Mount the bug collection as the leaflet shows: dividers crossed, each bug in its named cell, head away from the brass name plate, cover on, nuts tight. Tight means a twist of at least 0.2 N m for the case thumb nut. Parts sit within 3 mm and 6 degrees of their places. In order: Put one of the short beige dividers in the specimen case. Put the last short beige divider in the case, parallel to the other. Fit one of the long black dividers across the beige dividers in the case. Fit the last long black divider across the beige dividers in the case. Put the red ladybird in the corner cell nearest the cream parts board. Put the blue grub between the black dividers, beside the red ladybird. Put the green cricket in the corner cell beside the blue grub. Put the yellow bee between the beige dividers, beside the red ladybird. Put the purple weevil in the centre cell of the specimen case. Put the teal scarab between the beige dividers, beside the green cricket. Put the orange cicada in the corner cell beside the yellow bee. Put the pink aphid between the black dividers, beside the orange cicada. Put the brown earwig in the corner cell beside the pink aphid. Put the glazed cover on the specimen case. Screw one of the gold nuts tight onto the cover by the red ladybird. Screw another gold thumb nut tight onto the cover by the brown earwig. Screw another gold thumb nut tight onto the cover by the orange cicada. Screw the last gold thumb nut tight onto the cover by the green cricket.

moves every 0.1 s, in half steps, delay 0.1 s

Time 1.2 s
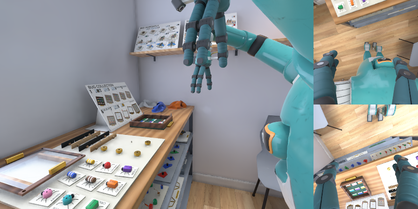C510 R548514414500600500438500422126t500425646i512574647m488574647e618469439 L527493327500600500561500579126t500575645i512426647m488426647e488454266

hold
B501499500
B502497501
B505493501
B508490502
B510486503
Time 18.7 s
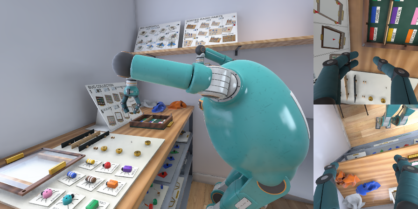C510 R580514546500600501448501414126t500425646i512574647m488574647e648484560 L458549470490599504594511468034t500526646i512475647m488475647e471489394

L422500423
L422500423
L420500424500500498500
L422500423e506498463
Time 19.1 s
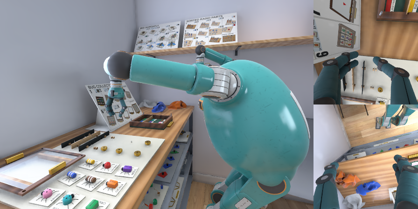C510 R580514546500600501448501414126t500425646i512574647m488574647e648484560 L441549453490599504594510468034t500526646i512475647m488475647e472491381

L422506423
L426512427
L440528442
L456538458
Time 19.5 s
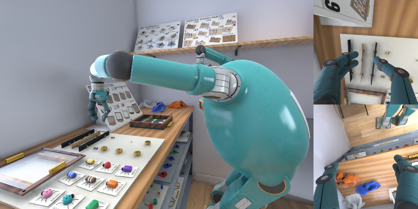C510 R580514546500600501448501414126t500425646i512574647m488574647e648484560 L424550436492600504594509468034t500526646i512475647m488475647e473492374

L476542476
L489536489
L496520498
hold
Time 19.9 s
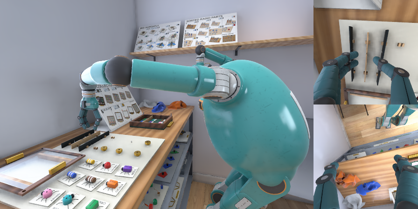C510 R580514546500600501448501414126t500425646i512574647m488574647e648484560 L418558430492600504594509468034t500526646i512475647m488475647e472496372

L500500500
hold
L500502498t500495500i500504500m500504500
L497508486498500500500i500505500m500505500
L491516475t500495500i500505500m500505500
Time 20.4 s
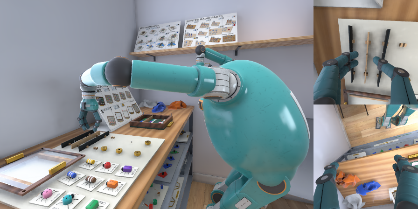C510 R580514546500600501448501414126t500425646i512574647m488574647e648484560 L417559430492600504594509468033t500525646i512476647m488475647e472496372

L491526473t500495500i500505500m500505500
L492532477t500495500i500505500m500505500
L494532484500502502500t500495500i500505500m500505500
L497526492t500495500i500505500m500505500
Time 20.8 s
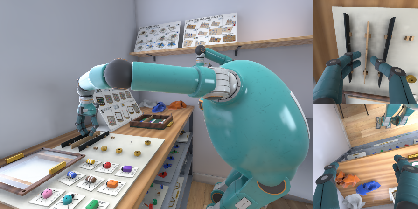C510 R580514546500600501448501414126t500425646i512574647m488574647e648484560 L416564425492600503594509468020t500518646i512482647m488482647e473498370

L500516496t500495500i500505500m500505500
Lt500495500i500505500m500505500
Lt500495500i500505500m500505500
Lt500495500i500505500m500505500
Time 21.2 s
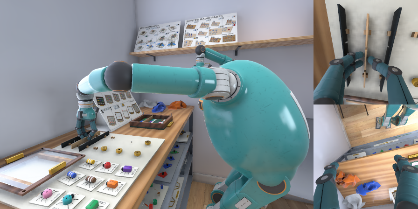C510 R580514546500600501448501414126t500425646i512574647m488574647e648484560 L415568424491600503594510467009t500513646i512487647m488487647e473500369

Lt500495500i500505500m500505500
Lt500499500i500503500m500506500
Lt500495497i500504498m500504498
Lt500490494i500507496m500506496
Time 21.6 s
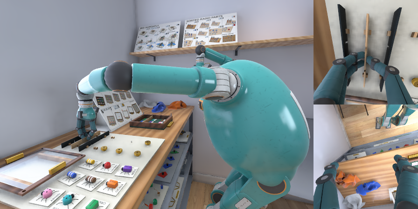C510 R580514546500600501448501414126t500425646i512574647m488574647e648484560 L415568423491600503594510467001t500509646i512491647m488491648e473500369

Lt500485492i500509495m500509495
Lt500487494
L500496500i500509496
L500490500
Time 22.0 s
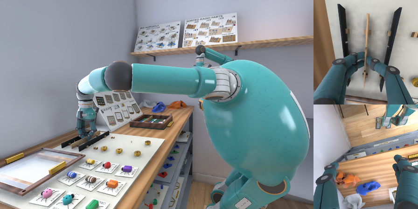C510 R580514546500600501448501414126t500425646i512574647m488574647e648484560 L415568423491600503594510467000t500508645i512492646m488492646e473500369

L500480500
L500472500
L500470502
L500474502
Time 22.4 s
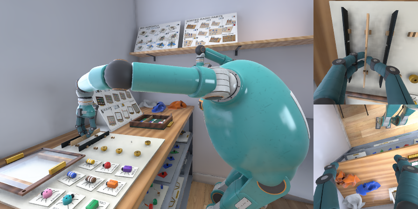C510 R580514546500600501448501414126t500425646i512574647m488574647e648484560 L415565423491600503594510467000t500508645i512492646m488492646e473498369

L500484500
hold
hold
hold
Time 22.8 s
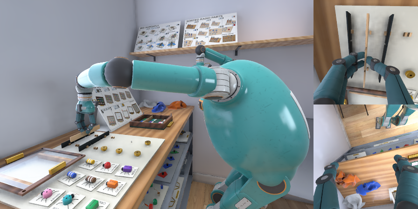C510 R580514546500600501448501414126t500425646i512574647m488574647e648484560 L415560424491600503594510467000t500508645i512492646m488492646e473497369

L502484502
L509464505
L522454516
L537454528
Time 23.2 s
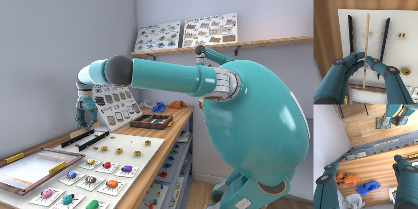C510 R580514546500600501448501414126t500425646i512574647m488574647e648484560 L417555424491600503594510467000t500508645i512492646m488492646e473495369

L557464545e504474502
L572478557
L581490564500500498500
L583496568
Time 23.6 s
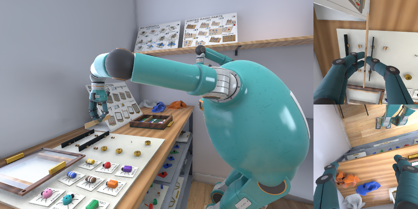C510 R580514546500600501448501414126t500425646i512574647m488574647e648484560 L430549435490599503594510467000t500508645i512492646m488492646e474491369

L585500566502500498500
L585500566
L583500566e494490539
L583500568
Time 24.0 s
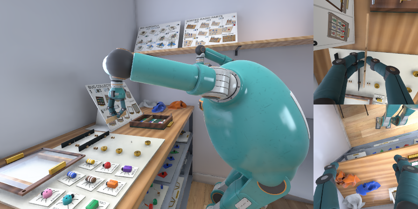C510 R580514546500600501448501414126t500425646i512574647m488574647e648484560 L448549450491600504594510467000t500508645i512492646m488492646e473490374

L583500566502500498500
L583500566
L583502566
L585500566
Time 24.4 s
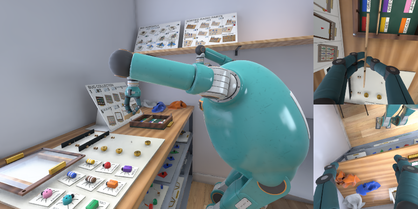C510 R580514546500600501448501414126t500425646i512574647m488574647e647485560 L466549464491600504594510467000t500508645i512492646m488492646e472488385

L583500566e505488570
L583502566502500498500
L583506566
L578516560
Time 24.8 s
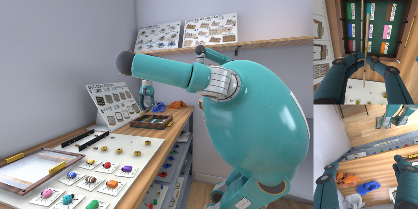C510 R580514546500600501448501414126t500425646i512574647m488574647e648484560 L485549479492600505594509467000t500508645i512492646m488492646e473487401

L561526550
L544538536
L526542520
L511534509502500500500
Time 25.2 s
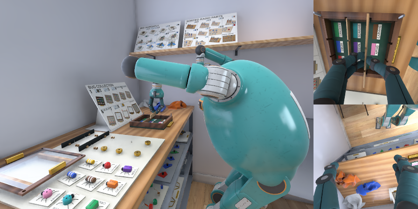C510 R580514546500600501448501414126t500425646i512574647m488574647e648484560 L497556489492600505594509467000t500508645i512492646m488492646e475490415

L502520502
hold
hold
hold
L500502500
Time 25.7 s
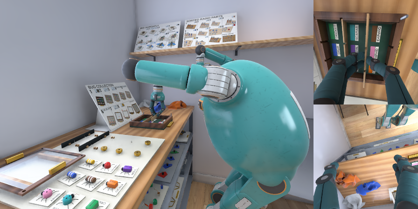C510 R580514546500600501448501414126t500425646i512574647m488574647e648484560 L498559489492599506594510467000t500508645i512492646m488492646e475492417

L500506498
L500510498500500502500
L500510500
L500508500
